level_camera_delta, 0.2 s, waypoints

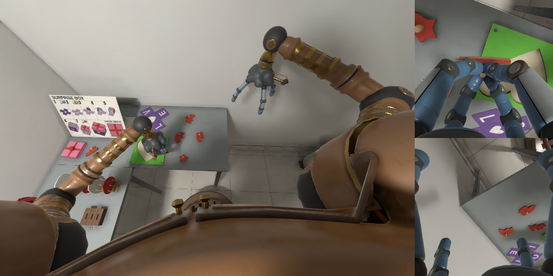R 251 557 570, 0 100 0, -98 0 -19, 195, tips 0 -110 179, 109 0 179, 0 109 179, -109 0 179. L -294 798 352, 0 100 0, -48 0 -87, 7, tips 0 12 179, 14 -1 178, 0 -16 179, -13 0 179. Base. Camera 1687, 0 88 48, 100 0 0

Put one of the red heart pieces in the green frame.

R499500499500500500500t500500500m500500500r500500500 L426512499501454500493t500495497i493500497m500508496r508500496 B500500500
